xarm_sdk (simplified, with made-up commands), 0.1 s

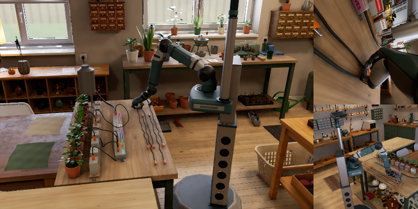R 589 -183 -1, 12 -43 -89, 98 20 4, 0, tips 17 36 106, 19 52 108, 6 43 69. Base. Camera -10 1789 909, 20 -90 -39, -98 -22 1
arm.set_servo_cartesian([588.6, -182.7, -0.5, 177.7, 26.6, 100.5])
arm.set_gripper_position(0)
arm.move_thumb(17.0, 36.2, 105.7)
arm.move_index(19.4, 51.8, 107.6)
arm.move_middle(6.0, 43.3, 69.5)
base.move(0.0, 0.0, 0.0)

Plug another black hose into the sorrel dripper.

arm.set_servo_cartesian([588.7, -182.8, -1.0, 177.7, 26.6, 100.5])
arm.move_thumb(19.3, 52.8, 96.3)
arm.move_index(22.5, 36.4, 97.0)
arm.move_middle(6.0, 43.2, 67.1)
base.move(0.2, 0.0, 0.0)
